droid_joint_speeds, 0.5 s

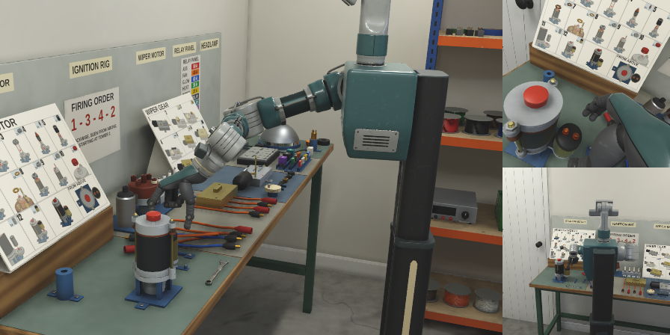R joints 70 -6 -87 89 30 -89 108, 494 262 144, 6 28 -96, 98 -19 0, 68, tips 15 5 125, 24 88 126, 6 88 126, -10 40 66, -21 39 60. Torso joints 784. Base. Camera 178 1514 656, 10 -95 -28, -99 -12 4

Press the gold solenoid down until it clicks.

[0.00, 0.06, 0.02, 0.09, 0.01, -0.04, 0.00, 0.29, 0.000, 0.000, 0.000, 0.000, 0.000, 0.000, 0.000, 0.000, 0.000, 0.000, 0.000, 0.000, 0.000, 0.000, 0.000, 0.000, 0.000, 0.000, 0.000]
